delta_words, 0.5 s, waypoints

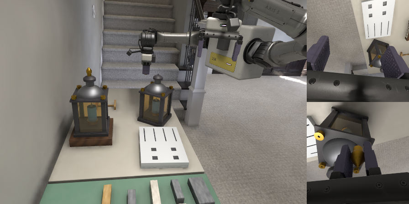R -19 332 1095, 0 100 0, 0 0 100, 23. L 207 120 625, 0 100 0, -97 0 26, 94. Base. Camera 603, 3 43 90, 100 -7 0

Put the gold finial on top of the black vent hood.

R right 65 up 54 near 59 tipaway 0 close 8 L right 0 B500500500
